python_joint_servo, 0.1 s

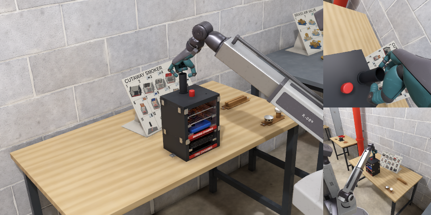R joints -37 122 246 -1 -90 -11, 610 432 324, 2 -15 -99, 70 71 -9, 22, tips 15 19 106, 17 78 106, 7 32 77, -8 28 68, -17 31 60. Torso joints 448. Base. Camera -935 1120 959, 85 -32 -41, -37 -93 -6
arm.servo_j([-0.647, 2.133, 0.246, -0.016, -1.571, -0.194])
arm.gripper.move(0.022)
arm.move_thumb(0.015, 0.019, 0.106)
arm.move_index(0.017, 0.078, 0.106)
arm.move_middle(0.007, 0.032, 0.077)
arm.move_ring(-0.008, 0.028, 0.068)
arm.move_little(-0.017, 0.031, 0.060)
torso.move(0.448)
base.move(0.000, 0.000, 0.000)

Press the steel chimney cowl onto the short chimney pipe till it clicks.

arm.gripper.move(0.029)
arm.move_thumb(0.015, 0.013, 0.108)
arm.move_index(0.015, 0.082, 0.109)
arm.move_middle(0.007, 0.035, 0.085)
arm.move_ring(-0.009, 0.031, 0.074)
arm.move_little(-0.018, 0.032, 0.066)
